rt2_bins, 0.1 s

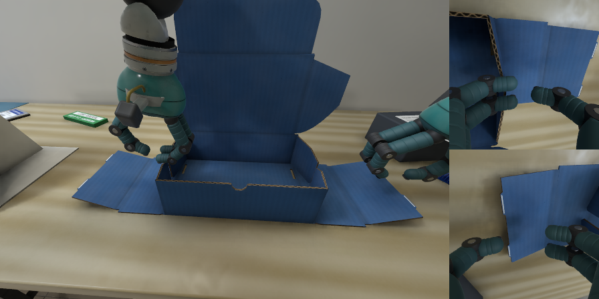R 413 -273 848, 19 21 -96, 3 98 22, 44, tips 0 -31 130, 12 30 131, -12 30 131. L 444 124 863, 5 22 -98, 5 97 22, 14, tips 0 16 130, 12 -15 131, -12 -14 130. Base. Head 0 34. Camera 196 0 1046, 83 0 -57, 0 -100 0

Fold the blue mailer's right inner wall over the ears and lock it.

0 128 128 121 130 128 128 166 128 128 128 128 128 128 128 128 128 128 128 128 128 128 128 211 128 128 128 128 128 128 128 128 128 128 128 128 128 128
